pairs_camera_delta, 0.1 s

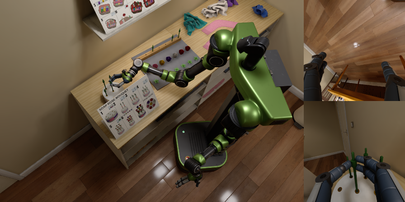R -290 -130 1591, -93 35 -4, -34 -84 43, 7, tips 0 -14 145, 12 11 146, -12 9 146. L 238 560 1473, -31 74 60, 94 14 31, 126, tips 0 75 145, 12 -74 147, -12 -74 147. Base. Camera 2367, 1 -47 -88

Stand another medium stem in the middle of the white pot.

R: position x=+0 y=+2 z=+4 grip=-7 thumb thumb_x=+0 thumb_y=+13 thumb_z=-5 index index_x=+0 index_y=-12 index_z=-5 middle middle_x=+0 middle_y=-12 middle_z=-6 | L: position x=+0 y=+0 z=+0 rotation rx=+0.0 ry=-0.1 rz=+0.0 | base forward=+0 left=+0 turn_left=+0.0
